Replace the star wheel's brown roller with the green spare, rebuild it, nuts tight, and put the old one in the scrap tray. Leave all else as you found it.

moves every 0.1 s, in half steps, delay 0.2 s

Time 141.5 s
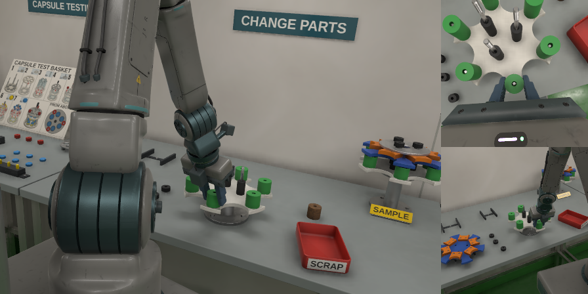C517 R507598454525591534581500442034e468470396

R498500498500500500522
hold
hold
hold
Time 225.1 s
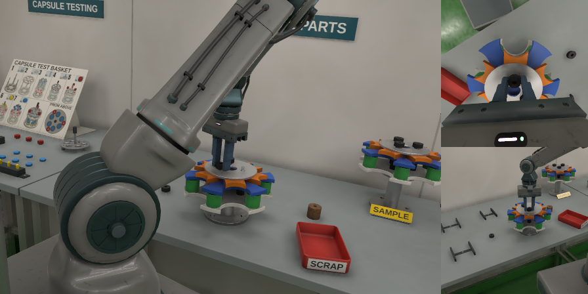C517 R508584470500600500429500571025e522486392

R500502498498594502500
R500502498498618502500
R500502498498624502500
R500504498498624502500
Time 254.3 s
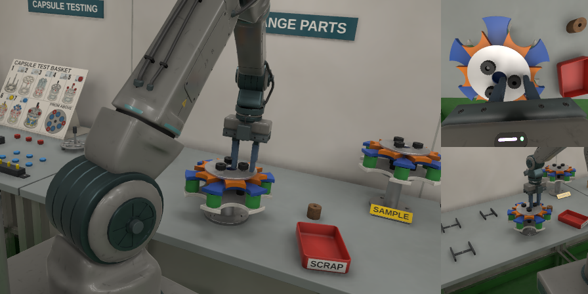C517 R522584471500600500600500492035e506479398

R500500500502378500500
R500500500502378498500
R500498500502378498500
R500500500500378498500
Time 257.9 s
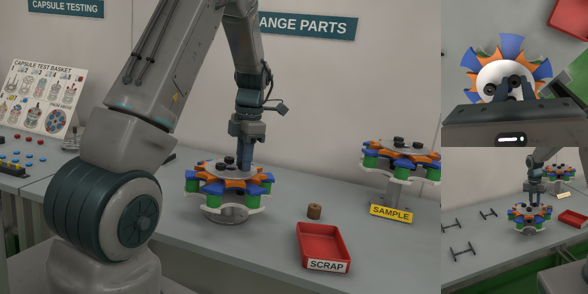C517 R522583472501600500512500401025e496477403

R500508498500622502500
R500508496498622502500
R500510496498622502500
R500510496498622502500
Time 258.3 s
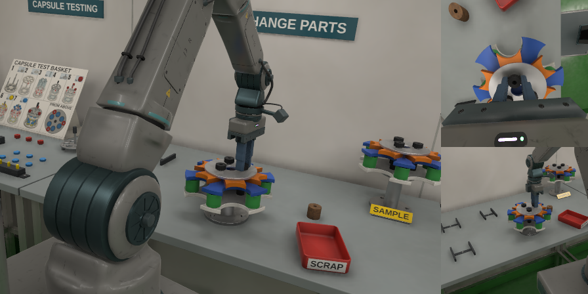C517 R522583472500600501430501429025e490477405

R500510496498614500500
R500510496498574500500
R500510496498528502510
hold
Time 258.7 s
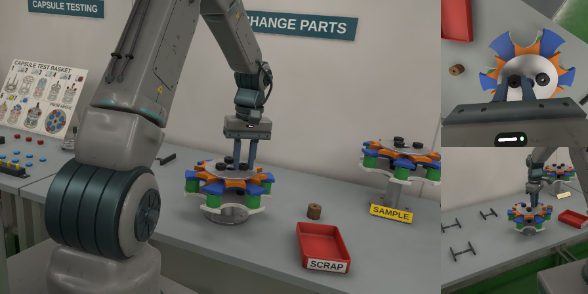C517 R522583472501600501400501496025e485478407

hold
hold
R500498500500492500500
R500500500500450500500
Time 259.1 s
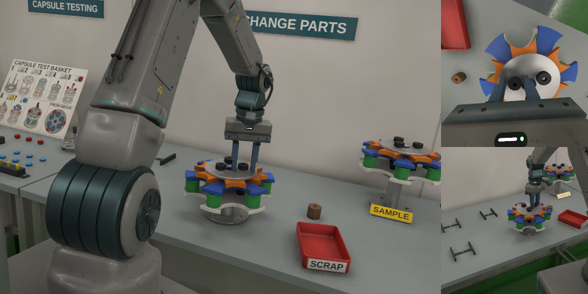C517 R522584471500600500400500498035e485478408

R500500500500404500500
R500498500500382500500
R502498500502378500500e534498482
R500500500502378500500
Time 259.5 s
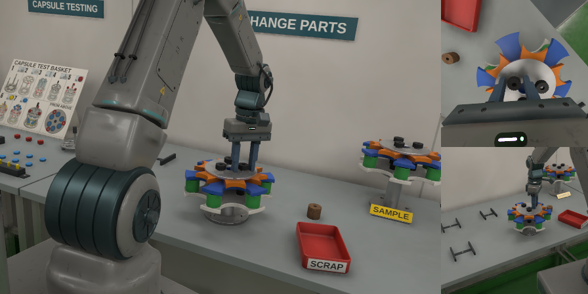C517 R522584471500600500417500444035e489478406

R500500500500378500500
R498498500500378500500
R500498500500378500500
R500500500502378500500
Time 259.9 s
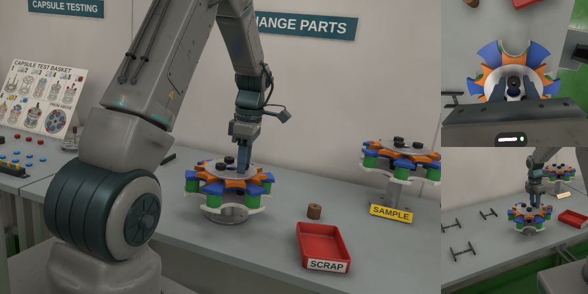C517 R522584471500600500492500400035e495478403

R500500500502378500500
R500500500500378500500
R500498500500378500500
R500500502500378500500e538508486
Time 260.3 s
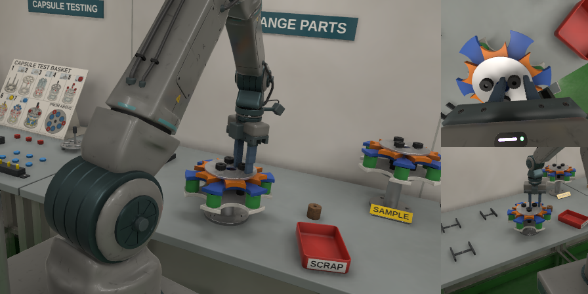C517 R522584471500600500573500431035e501478401

R500500500502378500500
R502500500502378500500
R500498500500378498500
R500500500500378498500
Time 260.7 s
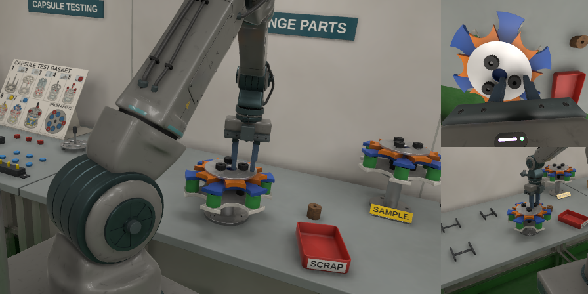C517 R523584471500600500599500514035e508480397

R500500500502378500500
R500500498502378500500
R500498500500378498500
R498498502500378498500e542522486
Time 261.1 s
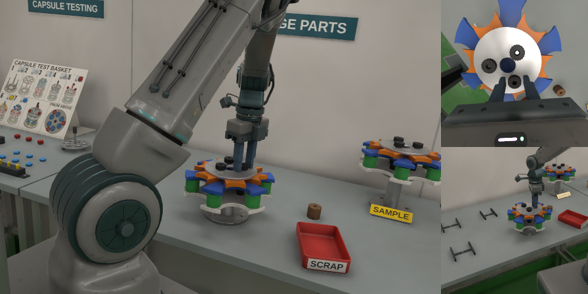C517 R523584471500600500551500586035e515482395

R500498500502378500500
R502500500502378500500
R500500500502386498500
R500500502500428498500
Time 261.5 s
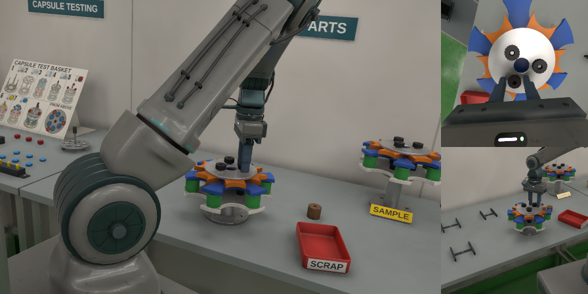C517 R523584471500600500465500594035e524487392

R500500498500472500500
hold
R500500500
R500500502500502500464
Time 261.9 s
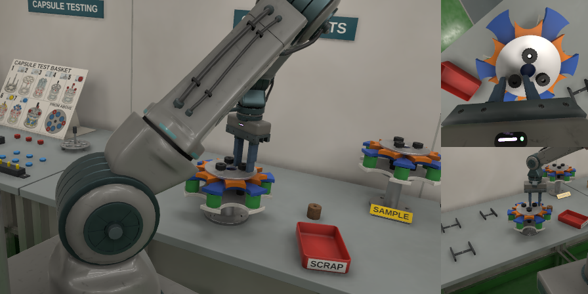C517 R522584471500600500436500577035e527489391

R500500500
hold
hold
R500500498500508500500
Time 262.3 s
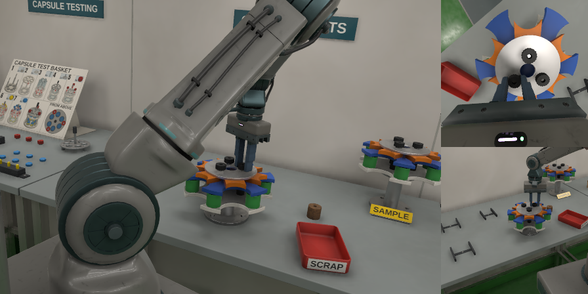C517 R522584471500600500437500577025e527489391

R500500498500550500500
R500500498498594502500
R500502498498618502500
R500502498498622502500e464480514
